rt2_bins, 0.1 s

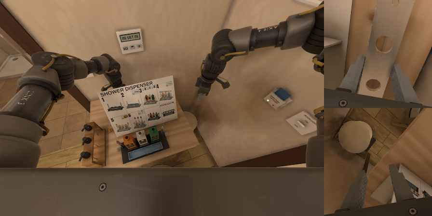R 526 -215 1011, 0 0 -100, -94 35 0, 36. L 633 281 864, 0 0 -100, 95 32 0, 41. Base. Head 0 56. Camera 122 0 1497, 56 0 -83, 0 -100 0

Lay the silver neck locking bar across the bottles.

0 128 128 128 128 128 128 172 129 128 147 128 128 128 182 128 128 128 128 128
